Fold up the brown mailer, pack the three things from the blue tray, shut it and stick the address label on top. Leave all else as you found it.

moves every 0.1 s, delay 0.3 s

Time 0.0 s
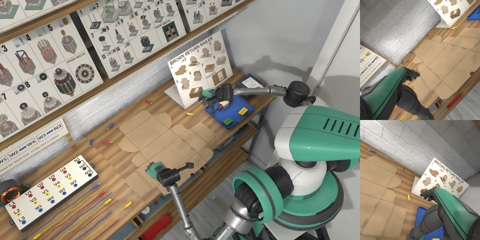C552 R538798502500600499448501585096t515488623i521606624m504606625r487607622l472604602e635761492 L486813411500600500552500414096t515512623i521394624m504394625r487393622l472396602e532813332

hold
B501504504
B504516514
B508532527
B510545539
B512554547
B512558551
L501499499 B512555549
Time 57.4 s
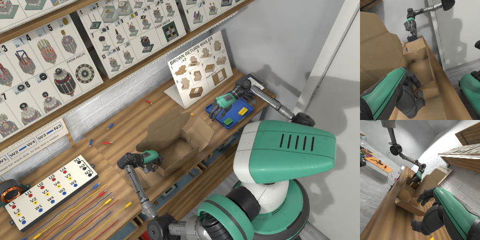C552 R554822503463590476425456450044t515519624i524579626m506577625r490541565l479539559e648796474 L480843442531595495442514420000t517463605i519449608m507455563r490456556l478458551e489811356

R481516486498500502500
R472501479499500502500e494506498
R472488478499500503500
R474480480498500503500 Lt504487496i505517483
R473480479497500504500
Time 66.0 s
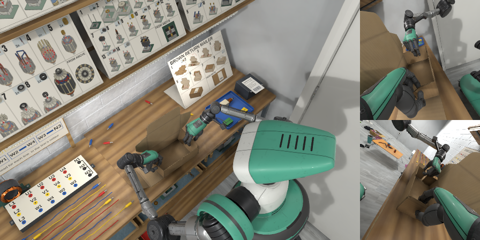C552 R523840478488599493418486445013t516543623i524570625m506572625r490542560l478540554e626804476 L480843442531595495442514420000t518464607i519449607m507455563r490456556l478458551e489811356

R500500502
Rt504528485i499483495m499485494l501500499
hold
R501499502t504529484i498482495m499483494r500500499
Rt505530483i497482494l500500499
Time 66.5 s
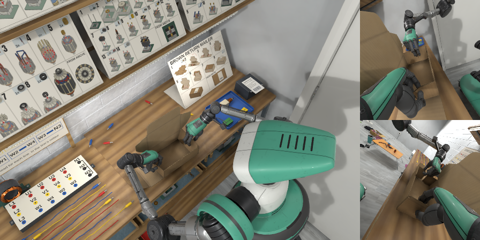C552 R523840478488599493418486445012t515543623i524570625m507572625r490542559l478541553e626804476 L480843442531595495442514420000t518464607i519449607m507455563r490456556l478458551e489811356

hold
Rt505532482i497481494m499482493r500500498
hold
Rt506533480i498480493
Rt506534479m500481492l500501499
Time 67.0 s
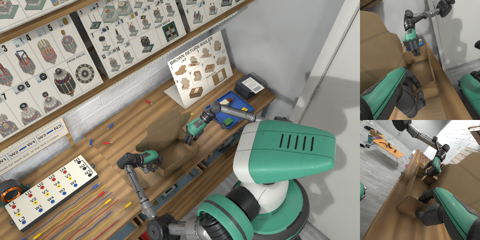C552 R523840479488599493418486445012t515544623i523570625m506571625r490543558l478541552e626803476 L480843442531595494442514420000t518464607i519449607m507455563r490456556l478458551e489811356

hold
R500499502
R501499502
hold
R501499502
R501499502
R502499502
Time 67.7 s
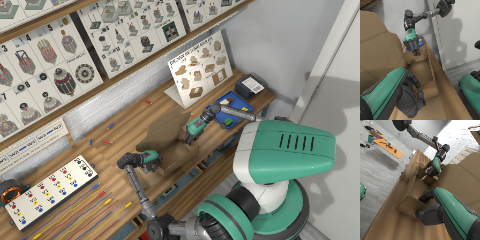C552 R524840479488599493418486444011t515544623i523569625m507571625r490543557l478542551e626803476 L480843442531595494442514420000t518464607i519449607m507455563r490456556l478458551e489811356

hold
R501500502
hold
hold
R501499502
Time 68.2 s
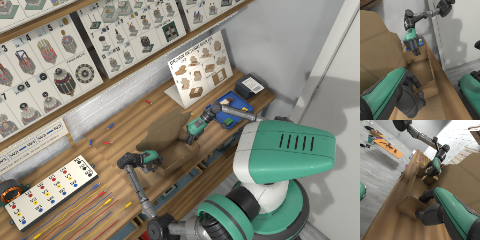C552 R524840479488599493418486444011t515544623i523569625m507571625r490543557l478542551e627803476 L480843442531595494442514420000t518464607i519449606m507455563r490456556l478458551e489811356

hold
Li504515488
R501499502
hold
hold
hold
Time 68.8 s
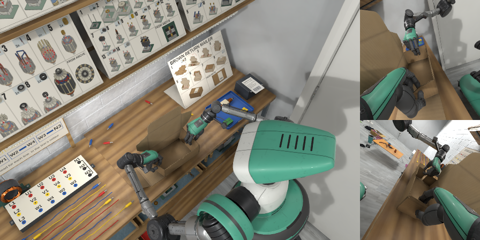C552 R524840479488599493418486444011t515544623i523569625m507571625r490543557l478542551e627803476 L480843442531595494442514420000t518464607i519449606m507455563r490456556l478458551e489811356

hold
R501500502
hold
R502499503
R501499502
hold
R500500501t506533480i498480493r500501498
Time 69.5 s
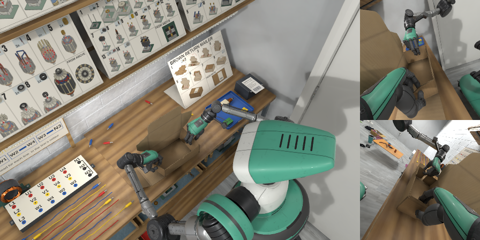C552 R524840480488599493418486444011t515544623i523569625m507571625r490543557l478542551e627803476 L480843442531595494442514420000t518464607i519449606m507455563r490456556l478458551e489811356

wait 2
R499500500t502518492i499490497m499490496r500499500
R498500499t499500500i499500500m500499500
R497502499500500499500t500499500i500501500m500501500 Lt502483490i503515489
R497504500500500498500t500499500i500502500m500502500
R497505500501501498500t500500499i500502500m500502500
R498505500501501498500t500500499i500503500m500503500
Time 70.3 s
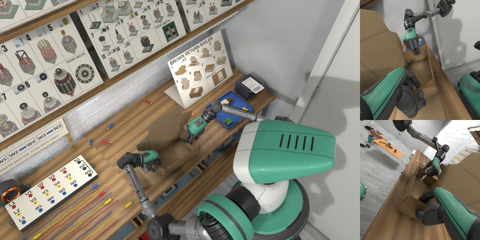C552 R525839480488599493418486445013t515542623i523570625m507571625r490543557l478542551e627803476 L480843442531595494442514420000t518464607i519449606m507455563r490456556l478458551e489811356

R498506500501500498500t500488500i500508500m500508500r500499502l500499503
R498507500501500497500t500481500i501509500m500508500r500497504
R499507500t500479500i501509500m500507500r500498508l501498506
Rt500490500i500504500m499504500r500499509l500499504
R501507501t500498500i500499500r500500508l500500503
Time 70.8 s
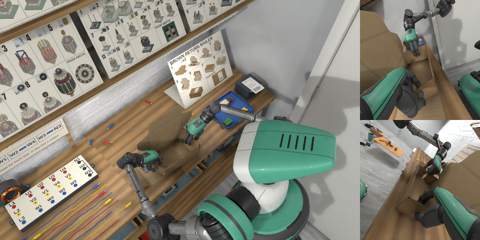C552 R524841480491599495417489445029t515533624i523577625m507578625r490542557l478541552e625803477 L480843442531595494442514420000t518464607i520449606m507455563r490456556l478458551e489811356

Rt500503500i500496500m499500500r500500507l500500502
Rm500498500r500500508
Rt500503500i500500501m500496500r500501505l501499503
Ri500501500m500495500r500501503l501499502
Rm500495500
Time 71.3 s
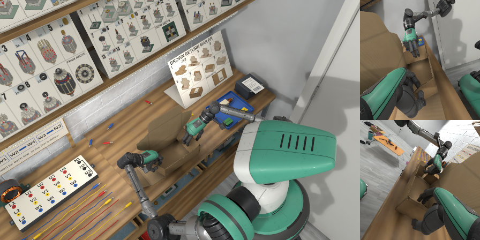C552 R523841480491600496417490445048t515520624i524582625m506584625r490540563l478540557e625803477 L480843442531595494442514420000t518464607i520449606m507455563r490456556l478458551e489811356

Rt500502501m500501500
hold
Rt500502500
Rt500504500
hold
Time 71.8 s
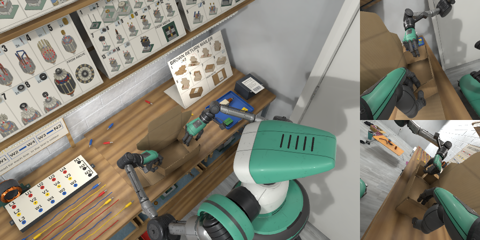C552 R523841480491599496417490445043t515523624i524581625m506580625r491539563l479539560e625803477 L480843442531595494442514420000t518464607i520449606m507455563r490456556l478458551e489811356

hold
Rt499503500
Rt499503500
Rt500503500
Rt500503500
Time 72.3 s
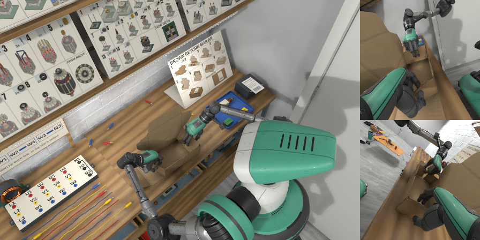C552 R523841480491600496417490445040t516527625i524582625m506583625r491539563l479539560e625803477 L480843442531595494442514420000t518464607i520449606m507455563r490456556l478458551e489811356

Rt500503500
hold
Rt500503500
Rt500503500
Rt500503500
Rt500503500
Rt500503500
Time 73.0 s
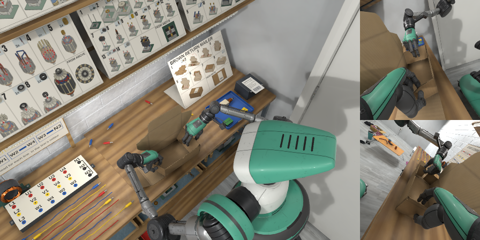C552 R523841480491600496417490445034t515533625i524582625m506583625r491539563l479539560e625803477 L480843442531595494442514420000t518464607i520449606m507455563r490456556l478458551e489811356

Rt500504500
Rt501512495i499493500m500493499r499501502l500500499
Rt503527487i499484498m500485497r499501499l500500497 Lt502483489i503514490
Rt506539476i498477496m500478494r500501498
Ri499483496m500484495r500501497
Rt506541475i499488497m500489497r500501498l501501498
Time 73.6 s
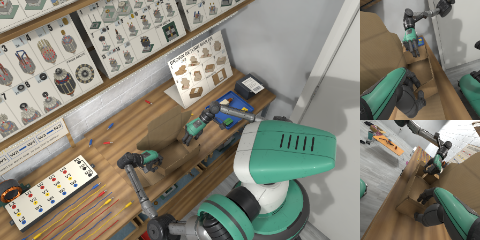C552 R523841480491600496417490445029t515537625i524581625m506582625r490540563l479539559e625803477 L480843442531595494442514420000t518464607i520449606m507455563r490456556l478458551e489811356

Rr500501498l501501498
Rr500501498l501501498
R499506499l500500498
R499505499l500500498
Rm499490497l500500498
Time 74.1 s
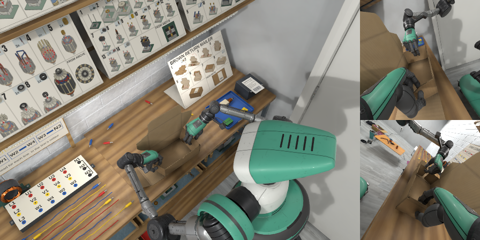C552 R524841480492600497417492444012t515541623i523568624m506569623r490544561l479540556e625803477 L480843442531595494442514420000t518464607i519449606m507455563r490456556l478458551e489811356

R499505499r500499499l500501498
hold
hold
Rl500501499
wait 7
R499505500496501502500
R500505500494501505500e507502497
R501505501493501507500
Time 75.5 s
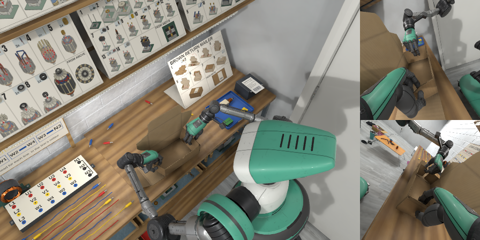C552 R524841480492600497417492444012t515542623i523568624m506570623r489546560l478542551e625803477 L480843442531595494442514420000t518464607i519449606m507455563r490456556l478458551e489811356

R501505501493500507500
R501505501493501506500i499488497
R501505501492501506500t506538476r500499499
R501505501492501506500
R501505501492501506500
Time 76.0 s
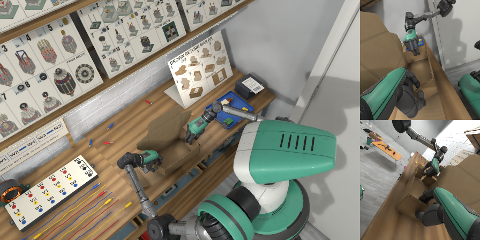C552 R524841480483598490419480445012t515542623i523568624m506570624r489546560l478542551e628803476 L480843442531595494442514420000t518464607i519449606m507455563r490456556l478458551e489811356

R500505501494501504500
Rt506537477m500488495r500499499
Ri498487496
hold
hold
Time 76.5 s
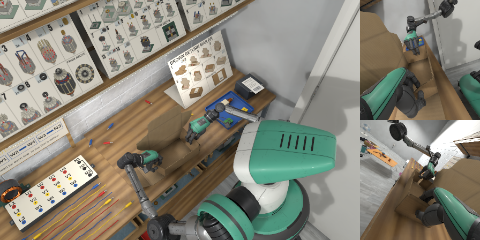C552 R524841481474595482422468447011t515543623i524569625m506571624r489547561l478542551e630806474 L480843442531595494442514420000t518464607i519449606m507455563r490456556l478458551e489811356

L500505499500500500500t501482488i503514491
L500505499501500502500
L500505499502499503500
L500505499502499503500
hold
hold
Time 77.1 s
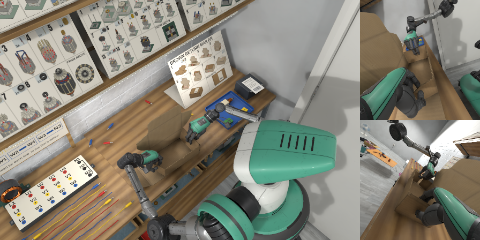C552 R524841481474595482422468447011t515544623i523569625m506571624r489547561l478542551e630806473 L480843442530595495442514420000t518464606i519449607m507455563r490456556l478458551e489811356

hold
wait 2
R498506499499501498500t506535478
R498508499500501497500
R497510499500501496500
R497511499500501495500
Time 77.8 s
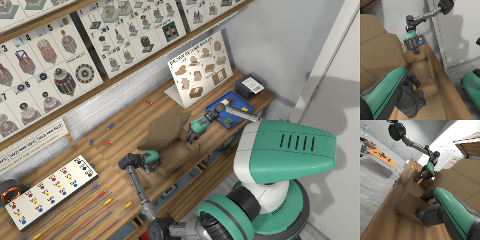C552 R524841481474595482422468447011t515544623i523569625m506571624r489547561l478542551e630806473 L480843442527596497442514420000t518463606i519449607m507455563r490456556l478458551e489812354

R497513498500501495500i499486495m499486494
R497515498500500495500
R497515498499500495500
Ri498487496
Rm500488495
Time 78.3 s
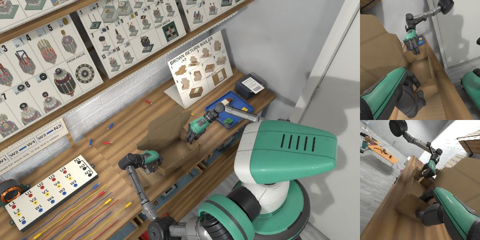C552 R524841481477596487420473446010t516544623i523568624m506570624r489547560l478542551e630805474 L480843442527596497442514420000t518463606i519449607m507455563r490456556l478458551e489812354

hold
hold
R498515498499501495500
R498515498500501492500
R498515498501500491500
R498515498501500490500t505535478
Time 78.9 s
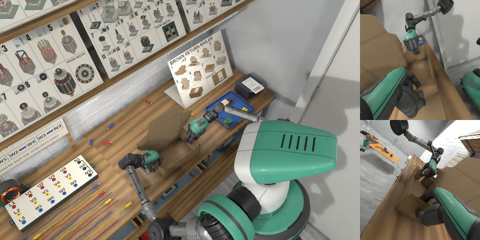C552 R524841481478597488420475445009t516544623i523567624m507568624r489547560l478542551e629805475 L480843442527596497442514420000t518463606i519449607m507455563r490456556l478458551e489812354

R498515498502501490500
R498515498502501490500m499492496
R498515499501501491500i499492497
R498515499501500491500r501499499
R499515499
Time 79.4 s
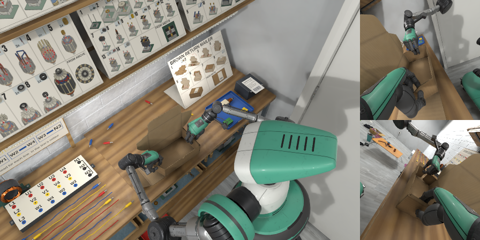C552 R525841481487599495418486445004t516545622i523563623m507565622r489547560l478542551e627803476 L480843442527596497442514420000t518463606i519449607m507455563r490456556l478458551e489812354

L500505500
R499515499497501496500r500498499
hold
hold
L500505500499501498500
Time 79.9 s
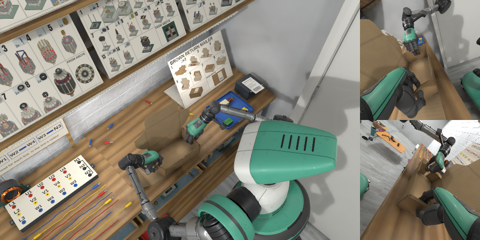C552 R525841481493600501417495444004t516546622i523564623m506566622r490546559l478542551e625802477 L480843442527596497442514420000t518463606i519449607m507455563r490456556l478458551e489812354

L500505500498501496500
L500505500496501495500
L500505500496501495500
L500506501496501495500
L500507501496501495500
L499507501
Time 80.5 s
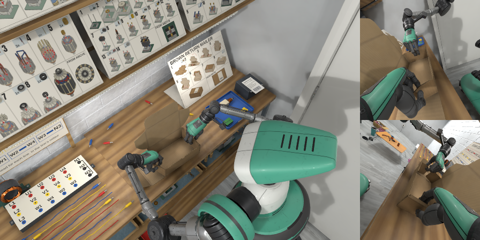C552 R525841481494600501417495444004t516546622i523564623m506566622r489546559l478542551e625802477 L480843441531595495442514420000t518463606i519449607m507455563r490456556l478458551e489811356

hold
hold
Rt505531481i499493498m500493497 Lt501485489i503513491
Rt503524487i499497499m500497499r500499499 L499508501t500487491i502511493
Rt502518491i499500500m500501500 Lt500489493i502509495
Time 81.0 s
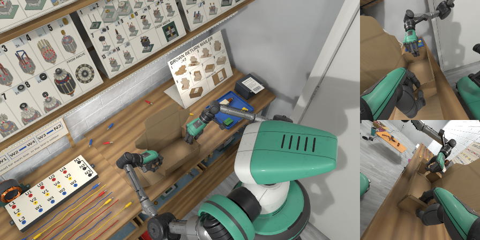C552 R525841481494600501417495444004t516546622i523564623m506566622r489546559l478542551e625802477 L480843441535593492442515420000t518463606i519449607m507455563r490456556l478459551e489810358

R499516499t502515493i500502500m500502500 Lt500491494i502508496
Rt501512495i500503501m500503501 Li501507496
Rt501510496i501503501m500503501 Lt499492495i501506497
R500516499t501509497i501503501m500503501
Rt501508497i501503500m500503500 L498508502t500493496i501505497
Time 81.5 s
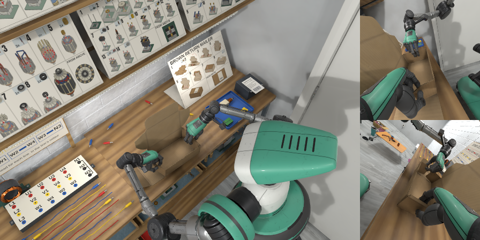C552 R525842481494600500417495444006t516545622i522566624m506568623r489546559l478542551e625802477 L480843441534594492442515420000t517463606i519449607m507455563r490456556l478459551e489810358

Rt501508497i500502500m500502500 Lt500494496
Rt501508497i500502500 L499508502
Rm500501500r500499499 Lt500494497i500505498
Rt500507497
hold
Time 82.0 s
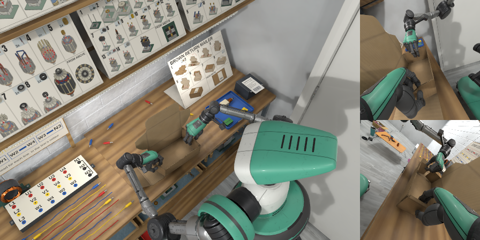C552 R524842481494600500417495444012t516543623i523570624m506572624r489546559l478542551e625802477 L480843441534594492442515420000t517463605i520449607m507455563r490456555l478459550e489810358

Rr500499499 Li501505497
R501516500 Lt500495497
Rr500499499
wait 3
Rr500499499
hold
Ri500501500
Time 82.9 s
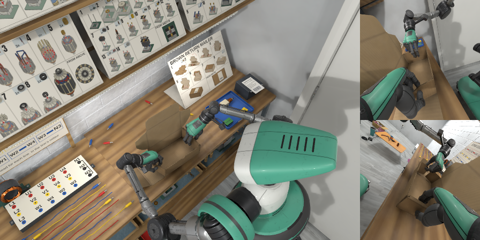C552 R524842481494600500417495444014t516542623i523571624m506572624r489545557l478542551e625802477 L480843441534594493442515420000t517463605i519449607m507455563r490456555l478459550e489810357

hold
hold
hold
hold
Lt501495498
hold
hold
hold
hold
hold
hold
hold
hold
hold
hold
hold
hold
hold
hold
hold
hold
hold
Lt501496499i501506497
hold
hold
hold
hold
hold
hold
hold
hold
hold
hold
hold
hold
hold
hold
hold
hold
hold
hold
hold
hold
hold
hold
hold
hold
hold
Li501506496
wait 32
Lt501496500i501506496
hold
hold
hold
hold
hold
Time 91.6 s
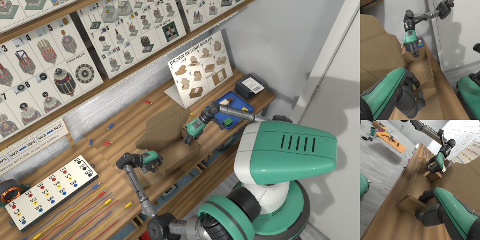C552 R524842481494600500417495444015t516542623i523572624m506572624r489545557l478542551e624802477 L480843441534594492442515420000t517464607i519449607m507455563r490456555l478459550e489810358

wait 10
Lt501495498
hold
Rt501508497
Rt500503499i500499501m500499501r500498501l500500501
Rt500493501i500497501m500497501r500499502l501498503
Rt499486501i500496500m500495501r501497505l501498507
R502516500t499485501i500496500m500496501r500497506l500498505
R502513501497500498500r500498506
R501510501495500501500t500496500r500499505l500500502 L500507501
R500508500494500503500r500499505
R499505500494500503500r500499506l501500502 L501507501
Rr500499507
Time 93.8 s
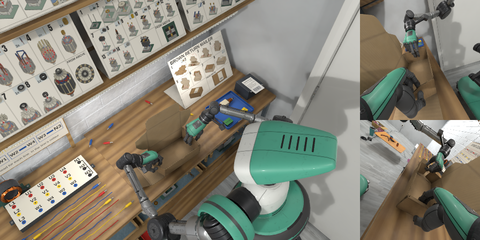C552 R524842481493600500417494445025t515527624i523567625m506568625r490541560l478539557e625802477 L480843441534594492442515420000t518464607i519449607m507455563r490456555l478459550e489810358

R499505500r500500508
R499505500499499499500
Rr500501506
hold
Rt500504500i500495500m500495500r500501500 Lt501497499i501503499
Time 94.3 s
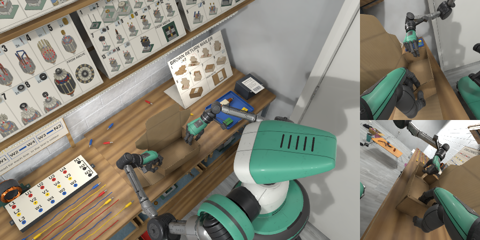C552 R524842480487599494417486445026t515526624i523567625m506568625r490539566l479539559e627803476 L480843441534594492442515420000t517464607i519449606m507455563r490456555l478459550e489811357

R499507499r500501498 Lt500499500i500501500l500500501
R499508499m500494500 Lt500501500i500499500l500500501
Rt500503501i500495500m500494500 Lt500502500i500498500l500499500
R500508500t500503501i500495500m500495500 L500498501498500500500t500503500i500498500l500499500
Rt500504500i500495500m500499499 L501477501501500503500t500503500i499497500l501500500
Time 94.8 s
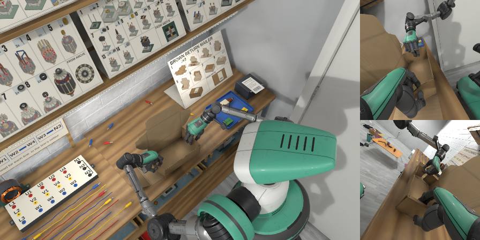C552 R524842480487599494418485445018t515530624i523563625m506563626r490540566l479539559e627803476 L480843441535594492442515420000t517464607i519449607m507455563r490456555l478459550e489810357

Rt500506500i500499500m500500499 L499464500504500507500t500508501i498490500m500501504r500501502l501502502
Rt500506500 L494466497508500511500t500511500i498485501m500502507r500502505l500501502
Rt500505500 L484480491509501512500t499508500m500502508r500504505l500502506
Rt500506500 L469495483508502510500t500503499m499500506r500501505l500501504
Rt500504498i500497499m500498499r500501501 L459506476506503507500t500499500m499499505r500500504l501502504
